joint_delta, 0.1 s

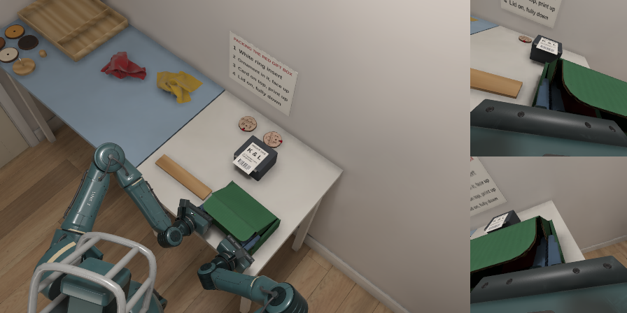R joints 114 16 -132 127 -157 90 139, 499 -85 891, 95 -5 -30, -8 -99 -9, 2. L joints 109 25 -128 128 -164 87 130, 506 99 887, 95 1 -31, 4 -99 9, 2. Torso joints 265. Base. Camera 60 -347 2215, 40 33 -85, 66 -75 2

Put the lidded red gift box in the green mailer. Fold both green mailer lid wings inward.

R495499498498497500503501 L524477469497510495538501 T501 B500500500
